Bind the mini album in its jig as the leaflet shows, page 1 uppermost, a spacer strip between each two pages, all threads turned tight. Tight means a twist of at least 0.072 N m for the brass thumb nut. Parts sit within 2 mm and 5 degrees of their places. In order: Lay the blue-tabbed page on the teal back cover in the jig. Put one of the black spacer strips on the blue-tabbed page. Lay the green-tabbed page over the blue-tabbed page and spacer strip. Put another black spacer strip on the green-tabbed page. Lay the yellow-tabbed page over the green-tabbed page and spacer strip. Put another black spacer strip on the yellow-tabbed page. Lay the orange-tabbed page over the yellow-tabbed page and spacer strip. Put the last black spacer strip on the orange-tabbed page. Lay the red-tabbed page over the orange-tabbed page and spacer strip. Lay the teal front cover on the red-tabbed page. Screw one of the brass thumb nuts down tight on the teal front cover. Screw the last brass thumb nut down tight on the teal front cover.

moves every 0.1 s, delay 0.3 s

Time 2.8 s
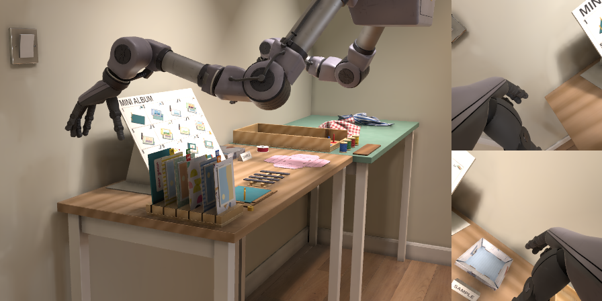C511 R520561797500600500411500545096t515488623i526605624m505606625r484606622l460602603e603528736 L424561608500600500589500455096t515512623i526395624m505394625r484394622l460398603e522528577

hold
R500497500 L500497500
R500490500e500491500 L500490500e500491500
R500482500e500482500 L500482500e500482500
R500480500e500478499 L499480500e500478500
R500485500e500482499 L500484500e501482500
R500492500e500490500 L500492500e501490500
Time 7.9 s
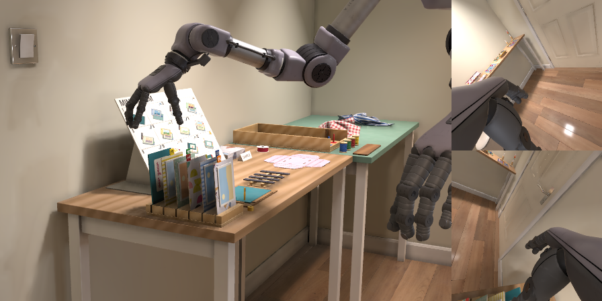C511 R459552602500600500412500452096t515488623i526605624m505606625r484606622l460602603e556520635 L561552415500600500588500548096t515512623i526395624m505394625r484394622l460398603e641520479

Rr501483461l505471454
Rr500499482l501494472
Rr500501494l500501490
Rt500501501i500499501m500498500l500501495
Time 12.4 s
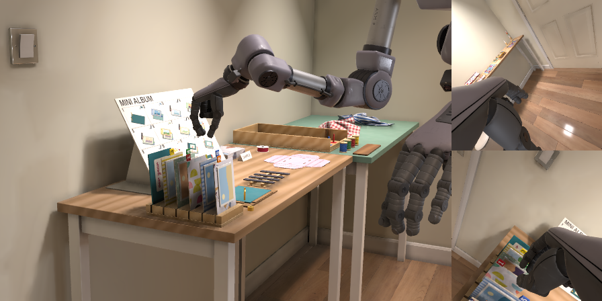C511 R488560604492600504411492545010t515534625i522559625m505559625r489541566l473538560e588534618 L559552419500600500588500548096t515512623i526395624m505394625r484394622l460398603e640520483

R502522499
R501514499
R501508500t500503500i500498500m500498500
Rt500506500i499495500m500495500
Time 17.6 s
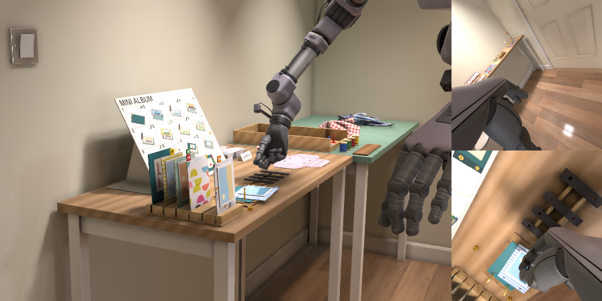C511 R524590672456526414505596527000t515543623i521554625m505551624r488543555l472541550e587483706 L559552419500600500588500548096t515512623i526395624m505394625r484394622l460398603e640520483

R495503490
R497502494r500500501
R499501498r500500501
hold
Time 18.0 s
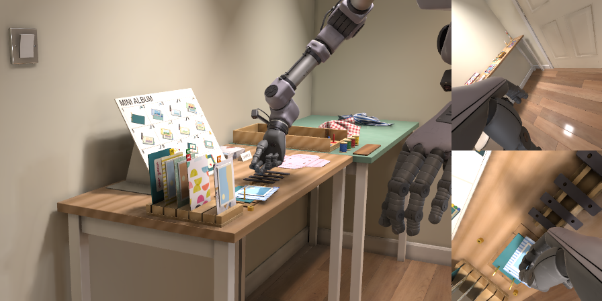C511 R521592666456520413502598522000t515543624i521554625m505553624r488541559l473539554e590490703 L559552419500600500588500548096t515512623i526395624m505394625r484394622l460398603e640520483

hold
R500499500501498501500t500497501i500503501m500504502r500500501l500500501
R499497499503495502500t500476504i502523504m500524505r500499503l500499503
R498495498506490503500t500455502i504539503m500539504r500499505l500499504
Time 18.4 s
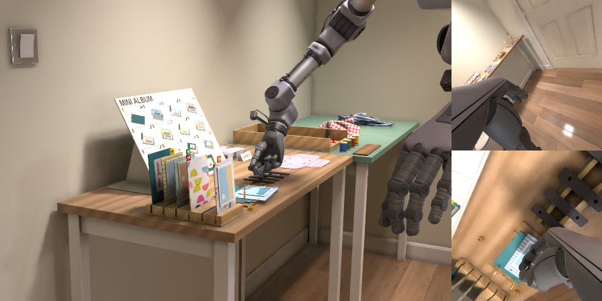C511 R520592664455520413502598522000t515543624i521554625m505553624r488541560l473539554e590491702 L559552419500600500588500548096t515512623i526395624m505394625r484394622l460398603e640520483

R497493498509486504500t500450498i504544499m500547499r500499505l500499504
R496491497511482505500i503532495
R495490495513479506500
R495491494514477508500
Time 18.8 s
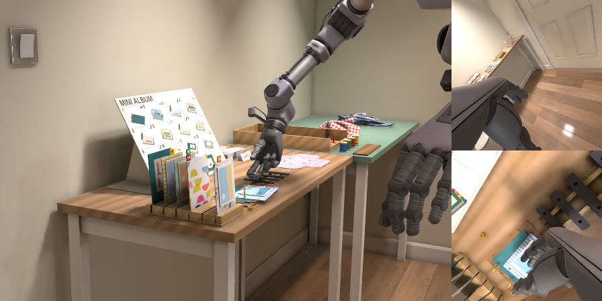C511 R520591664464525410496596528054t515513628i524582629m505581629r489540564l473538557e589490702 L559552419500600500588500548096t515512623i526395624m505394625r484394622l460398603e640520483

R496493494514477509500
R497495494514478510500m500501500
R497498493514479510500
R498501492515480511500
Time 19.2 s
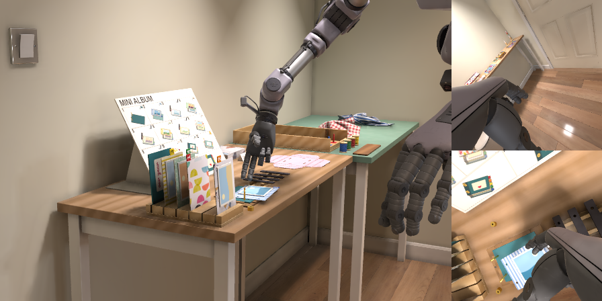C511 R519588662490540409475588542096t515488623i526606624m505606625r489540566l473537559e586486704 L559552419500600500588500548096t515512623i526395624m505394625r484394622l460398603e640520483

R498502491515481511500
R499503491516482512500
R498504491516483512500
R499506490517484513500
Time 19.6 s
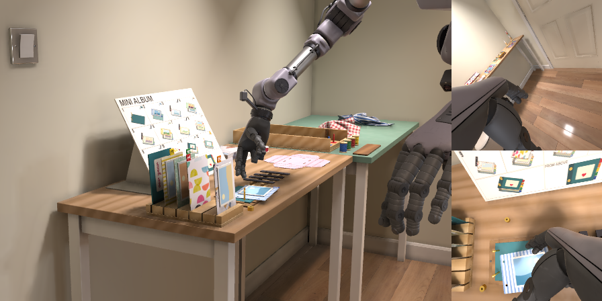C511 R518588659510559420449572547096t515488623i526606624m505606625r489540566l473538559e588487704 L559552419500600500588500548096t515512623i526395624m505394625r484394622l460398603e640520483

R500507489518485513500
R501507490518487513500
R501508490518489513500
R501509489519490513500
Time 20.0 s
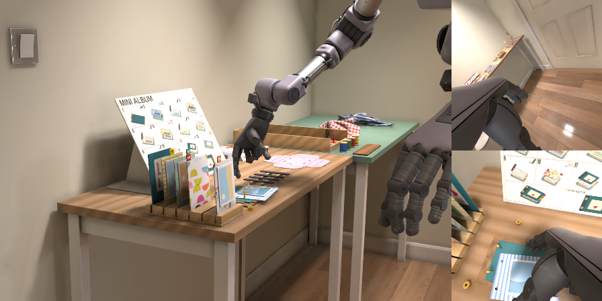C511 R518591656515579441426549547096t515488623i526606624m505606625r489540566l473538559e595496700 L559552419500600500588500548096t515512623i526395624m505394625r484394622l460398603e640520483

R502510489520491512500
R502510489521492510500
R502510490520493509500
R502509491517494507500
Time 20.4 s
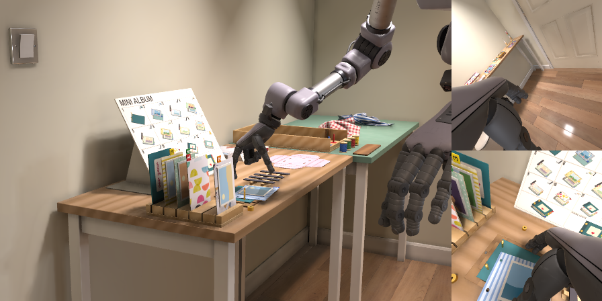C511 R518595653507594467412521543096t515488623i526606624m505606625r489540566l473538559e606510688 L559552419500600500588500548096t515512623i526395624m505394625r484394622l460398603e640520483

R501508494514495504500
R500506495510497502500
R500504497506498501500
R501502499
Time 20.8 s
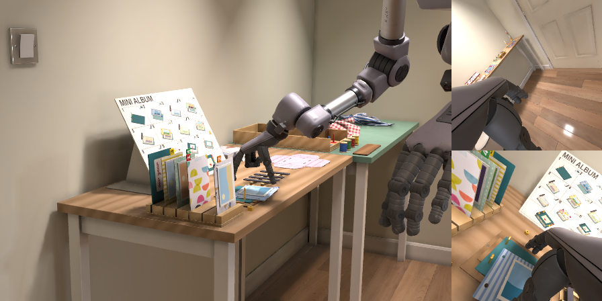C511 R519599650498600494407500537096t515488623i526606624m505606625r489540566l473538559e615522672 L559552419500600500588500548096t515512623i526395624m505394625r484394622l460398603e640520483

R500501500
hold
hold
R502502503502500500500
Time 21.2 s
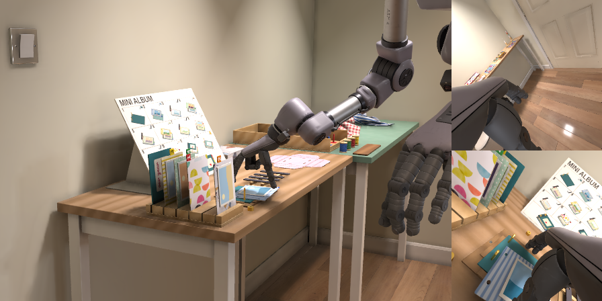C511 R519600649496600502406496534096t515488623i526606624m505606625r489540566l473538559e616525667 L559552419500600500588500548096t515512623i526395624m505394625r484394622l460398603e640520483

R503505506503501500500
R505508510
R505508512501500500500
R505509511
R503509506
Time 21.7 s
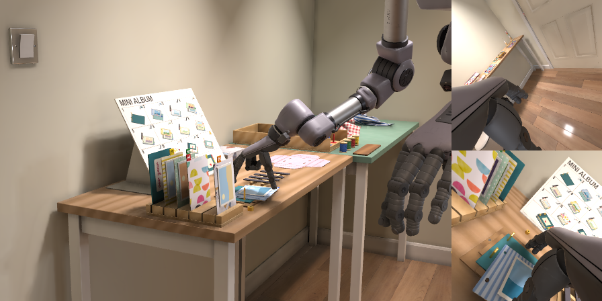C511 R520601650497600504406495535096t515488623i526606624m505606625r489540566l473538559e616525666 L559552419500600500588500548096t515512623i526395624m505394625r484394622l460398603e640520483

R501508502
R500506501
R499504500
hold
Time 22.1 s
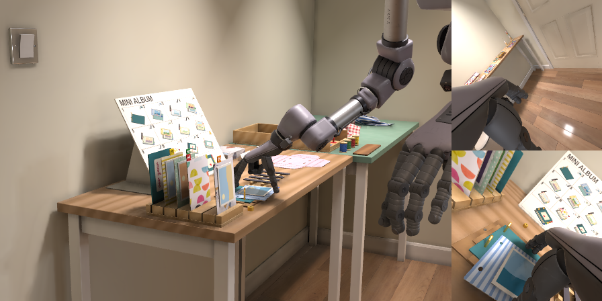C511 R522605654497600505406495535096t515488623i526606624m505606625r489540566l473538559e617524668 L559552419500600500588500548096t515512623i526395624m505394625r484394622l460398603e640520483

R501501499
R503501499
R505501498
R507500498
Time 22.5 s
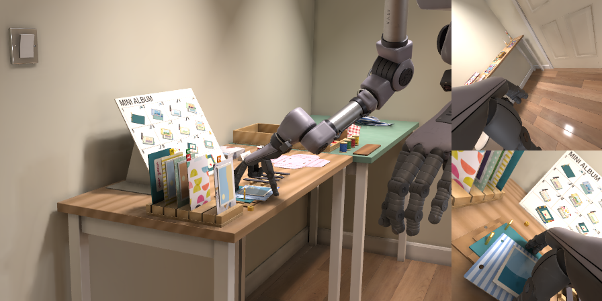C511 R521607654496600505406495535096t515488623i526606624m505606625r489540566l473538559e616525667 L559552419500600500588500548096t515512623i526395624m505394625r484394622l460398603e640520483

R510500497
R512500496m500499500
R513501495
R513501495m500499500
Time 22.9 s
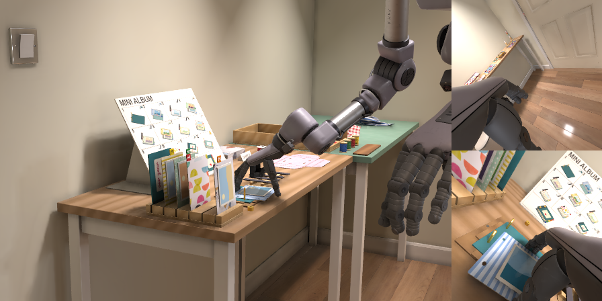C511 R523607654496600505406495535096t515488623i526606624m505607625r489540566l473538559e618525667 L559552419500600500588500548096t515512623i526395624m505394625r484394622l460398603e640520483

R513500495
R512500496
R510501496
R508501497m500498500
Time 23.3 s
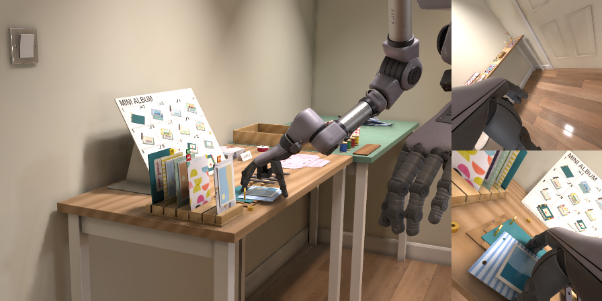C511 R528607652496600505406495535096t515488623i526606624m505607625r489540566l473538559e622524666 L559552419500600500588500548096t515512623i526395624m505394625r484394622l460398603e640520483

R506500498
hold
R499500500
R496500501m500500501
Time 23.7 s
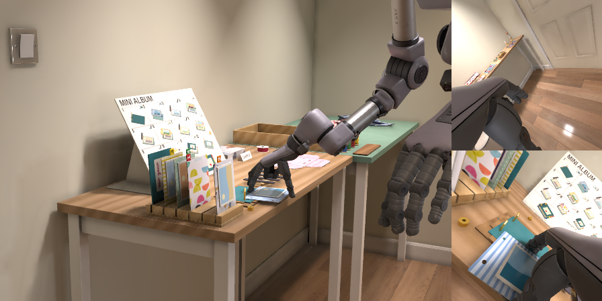C511 R533607650496600505406495535096t515488623i526606624m505607625r489540566l473538559e626524665 L559552419500600500588500548096t515512623i526395624m505394625r484394622l460398603e640520483

Rm500501500
Rm500501500
hold
hold
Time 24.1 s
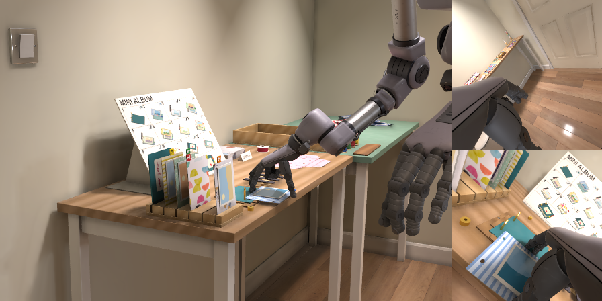C511 R533607650496600505406495535096t515488623i526606624m505605625r489540566l473538559e626524665 L559552419500600500588500548096t515512623i526395624m505394625r484394622l460398603e640520483

R500501500501501502500
R500502499502502504500
R500503498503503505500
R500503498503503506500
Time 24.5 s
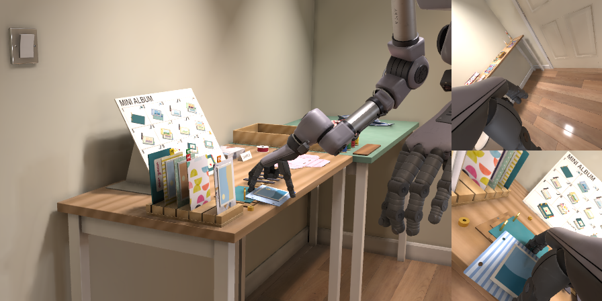C511 R532607650496600505406495535096t515488623i526606624m505606625r489540566l473538559e626524665 L559552419500600500588500548096t515512623i526395624m505394625r484394622l460398603e640520483

R500503498502502506500
R500503499502502504500t500502500i499494501m500498500
R499501499501501502500t500505501i499492501m500495500
Rm500495500
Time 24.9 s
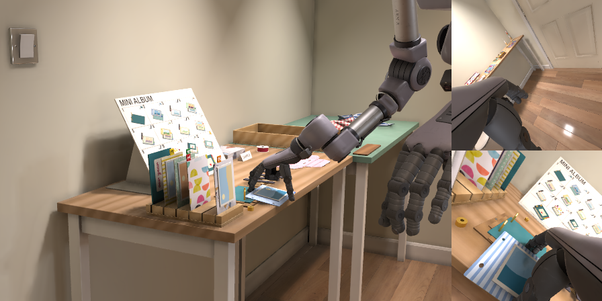C511 R532608650489599509409486538096t515488623i526606624m505606625r489540566l473538559e627525662 L559552419500600500588500548096t515512623i526395624m505394625r484394622l460398603e640520483

Ri500498501m500495500
Rt501508502i500496501m500499500
Rt501512503i499493502m500497501r500500498l500500499
Rt501516503i499491502m500496501r500500497l500500497
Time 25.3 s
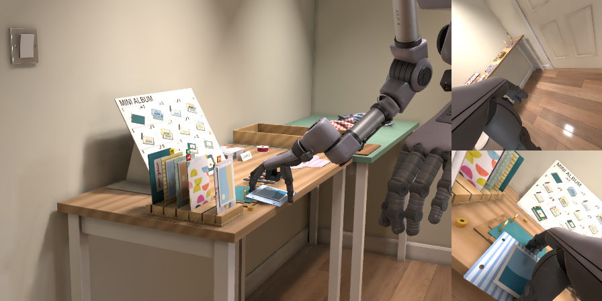C511 R532609650486598511410483539096t515489623i526602625m505602625r489540566l473538559e627525660 L559552419500600500588500548096t515512623i526395624m505394625r484394622l460398603e640520483

Rm500495501
Rt500514503r500500497
Rr500500497l500500498
Rl500500498
Rr500500497l500500498
R500499500l500501498
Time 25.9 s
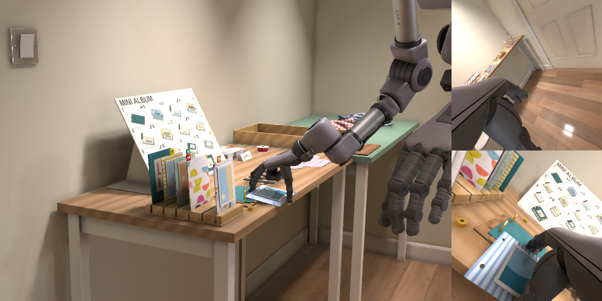C511 R532609650486598511409483539096t515491624i526602625m505602626r489540563l473538556e627525661 L559552419500600500588500548096t515512623i526395624m505394625r484394622l460398603e640520483

R500497501r500501497l500501498
R499494501
R496492502
R491490504499501498500t502513502r500501498l500501498
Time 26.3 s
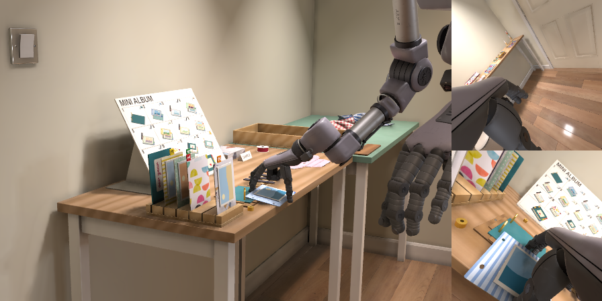C511 R532608650486598511410483539096t514491624i526602625m505602626r489540559l473538554e627525661 L559552419500600500588500548096t515512623i526395624m505394625r484394622l460398603e640520483

R487489506498502496500
R482487507497503495500
R481488509497503495500
R479489509497503495500
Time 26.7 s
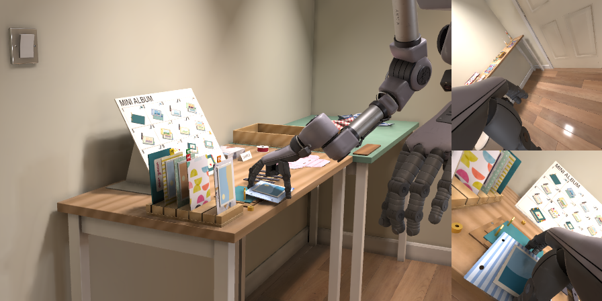C511 R530605651487599510410484540096t514491624i526601625m505602626r488541557l473539552e626524662 L559552419500600500588500548096t515512623i526395624m505394625r484394622l460398603e640520483

R480491509498503495500
R482492508498502495500
R485494507
R489496505499500498500
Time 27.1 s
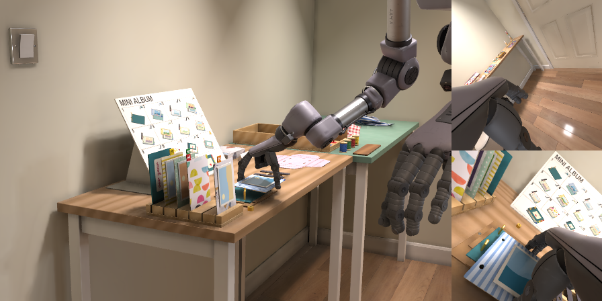C511 R523600654495600506410493544096t515491624i526601625m505602626r488542556l472539551e619524667 L559552419500600500588500548096t515512623i526395624m505394625r484394622l460398603e640520483

R494499503
R497499501
hold
hold
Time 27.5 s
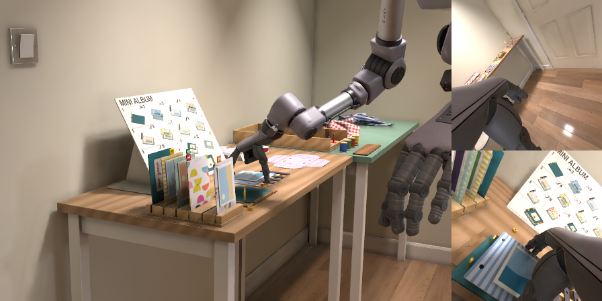C511 R516598657500600503411499546096t515491624i526602625m505602626r488542556l472539551e611523671 L559552419500600500588500548096t515512623i526395624m505394625r484394622l460398603e640520483

hold
R499501499
R498501497
R497501494499500500500
R496502493
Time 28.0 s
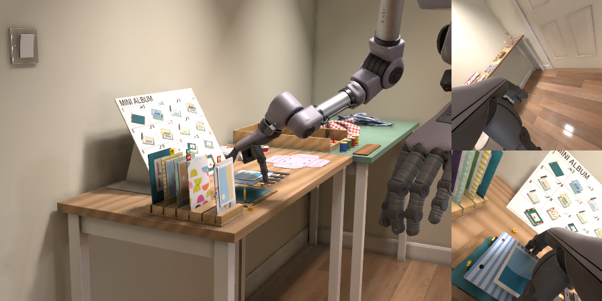C511 R515598657501600503411499546096t515491624i526602625m505602626r488542556l472539551e610523671 L559552419500600500588500548096t515512623i526395624m505394625r484394622l460398603e640520483

R496503493t500513502i499490501r500501500l500501500
R497502494
R498501497
R499501499
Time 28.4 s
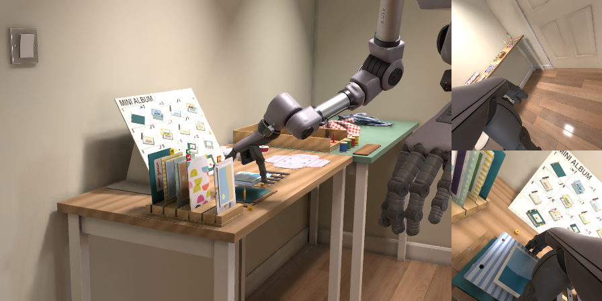C511 R514598655501600502411499546096t515491624i526602625m505602626r488542556l472539551e610525669 L559552419500600500588500548096t515512623i526395624m505394625r484394622l460398603e640520483

R500501499
hold
hold
hold
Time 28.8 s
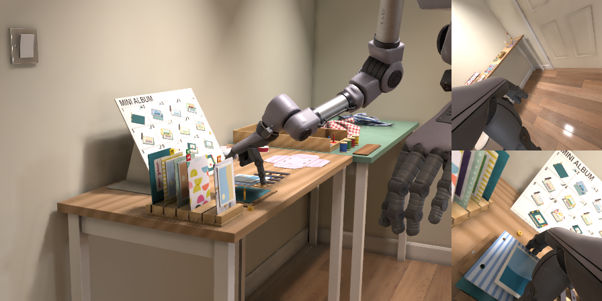C511 R513599653501600502411499546096t514491623i525601624m505602626r488543556l472540551e609526667 L559552419500600500588500548096t515512623i526395624m505394625r484394622l460398603e640520483

hold
R499502500
R499504501
R499504500
R500505500
R500505500t502514503i499491502
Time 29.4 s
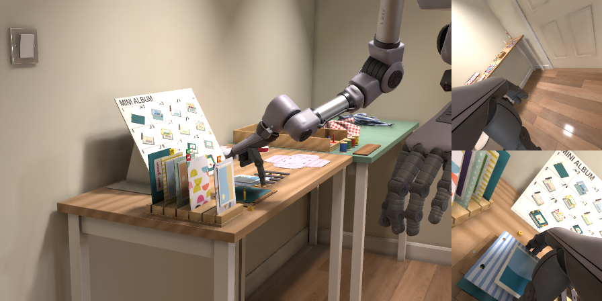C511 R513600653501600502411499546096t514491623i525601624m505602626r488543556l472540551e609526666 L559552419500600500588500548096t515512623i526395624m505394625r484394622l460398603e640520483

R500505500
hold
R500501500
hold
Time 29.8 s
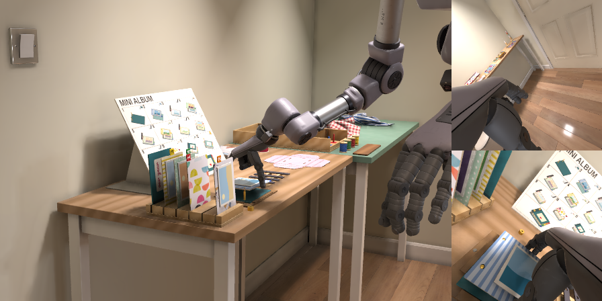C511 R513602653501600502411500546096t514491623i525601624m505602626r488543556l472540551e609527665 L559552419500600500588500548096t515512623i526395624m505394625r484394622l460398603e640520483

hold
R500502500
R500503500
R500505500501500499500
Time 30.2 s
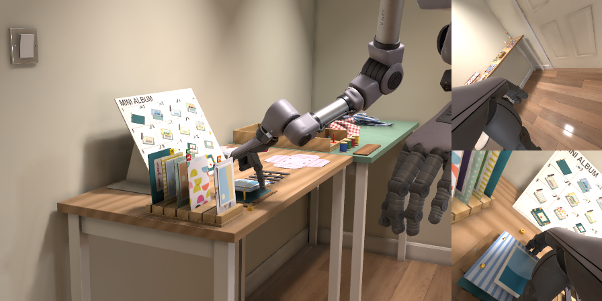C511 R513602653501600502411499546096t515491623i525601625m505602626r488543556l472540551e608527665 L559552419500600500588500548096t515512623i526395624m505394625r484394622l460398603e640520483

R500506500
R500507499502500499500
R500506500502500499500
R500505500502500499500
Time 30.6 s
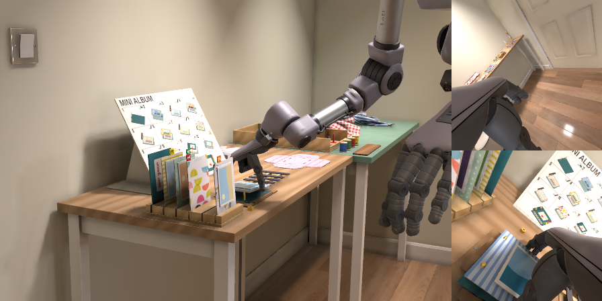C511 R513604653501600503411500545096t515491623i525601625m505602626r488543556l472540551e608527664 L559552419500600500588500548096t515512623i526395624m505394625r484394622l460398603e640520483

R500503500t500510502i499493502m500497500
Rt500503501i500498501m500499500
R500501500t500499500i500501500m500501500
hold
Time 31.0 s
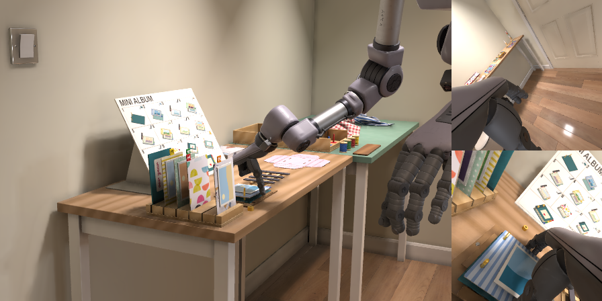C511 R513606653503600506411500545096t515491623i525601625m505602626r488543556l472540551e607528662 L559552419500600500588500548096t515512623i526395624m505394625r484394622l460398603e640520483

Ri500501500m500502500
Rt501500500i500501500
Rt500498499i500503499m500503500
Rt500496499i500504499m500504500r500499503l500499502
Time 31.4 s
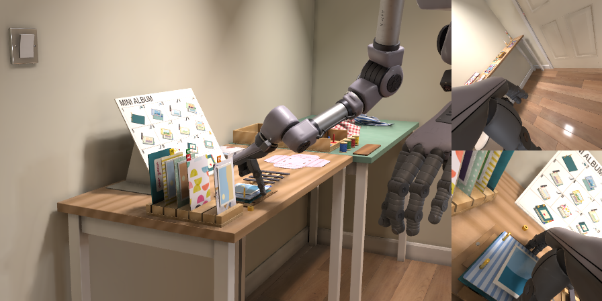C511 R513606653502600506411499545096t515488623i526602625m505602625r488543556l472540551e607528661 L559552419500600500588500548096t515512623i526395624m505394625r484394622l460398603e640520483

Rt500498499m500505500r500498506l500499504
Rt500500501i500501500r500497507l500499504
Rm500501500r500499506l500499505
Rm500499500r500499504l500499504
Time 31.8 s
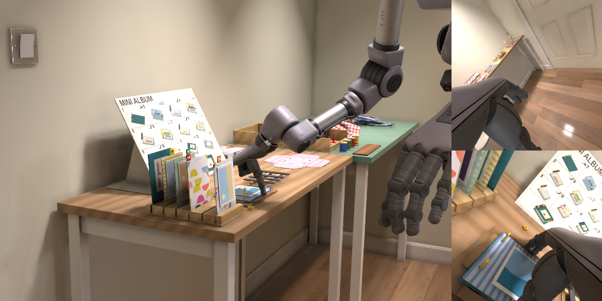C511 R513607653502600506411499545096t515486622i526606624m505605625r488542557l472540552e607528661 L559552419500600500588500548096t515512623i526395624m505394625r484394622l460398603e640520483

Rr500500503l500499504
R500498500
R500494500
R501490501
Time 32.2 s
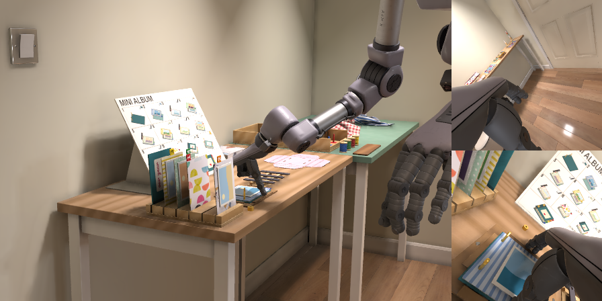C511 R513607653503600506411500545096t515487622i526606624m505607625r489540565l473538558e607528661 L559552419500600500588500548096t515512623i526395624m505394625r484394622l460398603e640520483

R501486502
R502483504
R503481506
R503485506
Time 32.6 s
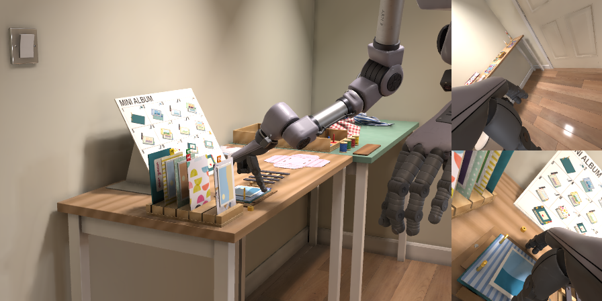C511 R513604653503600506411500545096t515487623i526606624m505607625r489540566l473538559e608528663 L559552419500600500588500548096t515512623i526395624m505394625r484394622l460398603e640520483

R501491504
R501496501
hold
R500500500
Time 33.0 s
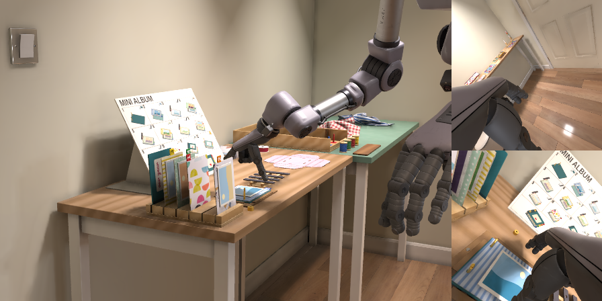C511 R514597656503600506411500545096t515487623i526606624m505607625r489540566l473538559e609525668 L559552419500600500588500548096t515512623i526395624m505394625r484394622l460398603e640520483

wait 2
Rm500493500
Ri500499500m500470495
Ri500499501m500446475
Rm500447459
Rm500468456
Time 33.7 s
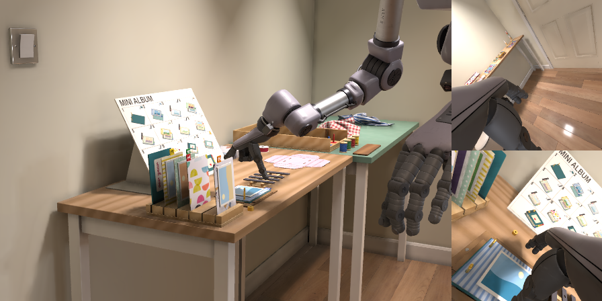C511 R514596656503600506411500545096t515487623i526606624m505605625r489540566l473538559e609524669 L559552419500600500588500548096t515512623i526395624m505394625r484394622l460398603e640520483

Rm500489472
hold
Rm500499496
hold
